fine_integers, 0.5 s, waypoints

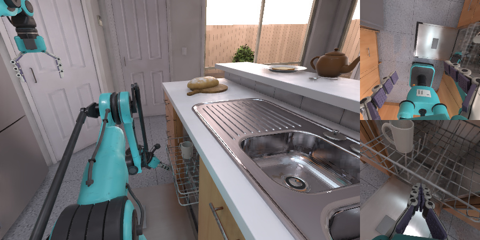R 653 -360 572, 25 -65 -71, -94 -35 0, 0. L 656 123 1118, 0 -1 -100, 34 -94 0, 116. Camera -170 -276 1240, 90 -18 -40, -21 -98 -3
65321,-36019,57216,21091,-14675,8637,0,65584,12257,111773,30883,5464,-43,11600

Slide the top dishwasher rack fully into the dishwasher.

65299,-48930,57254,21035,-14649,8676,35,65580,12225,111777,30881,5465,-49,11600
